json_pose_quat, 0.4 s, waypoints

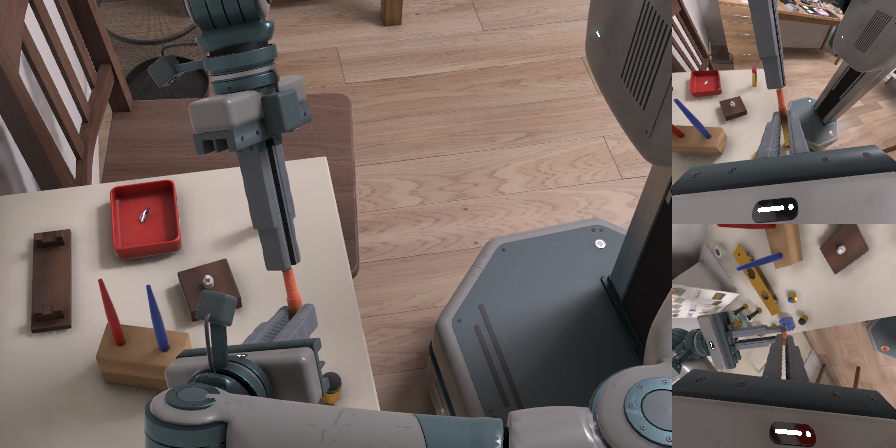R 596 218 1000, -4 64 -77, -66 -60 -46, 7. L 593 266 954, -44 -69 -57, -90 31 31, 13. Base. Camera 681 789 1787, -15 -60 -79, -97 24 0
{"right": {"position": [0.596, 0.218, 1.000], "rotation": [0.310, -0.883, 0.326, 0.136], "gripper": 0.007}, "left": {"position": [0.593, 0.266, 0.954], "rotation": [0.441, 0.569, -0.679, 0.142], "gripper": 0.013}, "base": [0.000, 0.000, 0.000]}

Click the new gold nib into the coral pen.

{"right": {"position": [0.596, 0.213, 1.005], "rotation": [0.309, -0.883, 0.326, 0.136], "gripper": 0.000}, "left": {"position": [0.593, 0.262, 0.958], "rotation": [0.445, 0.566, -0.678, 0.147], "gripper": 0.000}}
